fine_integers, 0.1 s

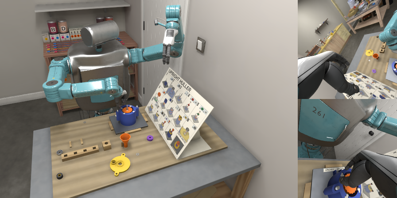R 392 47 131, -1 1 -100, -71 70 2, 14, tips 16 26 124, 15 68 125, 7 44 72. L 520 262 449, 0 1 -100, -86 50 0, 68, tips 15 -5 124, 23 -88 126, 7 -88 125. Base. Camera 1429 -210 881, -77 32 -55, 38 93 1
39174,4730,13142,12038,-28933,-236,1449,1564,2606,12440,1520,6755,12535,651,4356,7206,52034,26184,44913,-15671,27218,86,6792,1498,-505,12443,2347,-8806,12566,662,-8787,12546,0,0,0

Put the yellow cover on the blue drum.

39174,4730,14556,12032,-28933,-236,1429,1565,2619,12440,1516,6699,12526,650,4368,7350,52029,26186,44917,-15672,27217,85,6814,1503,-531,12443,2340,-8788,12567,658,-8724,12549,2,-16,2
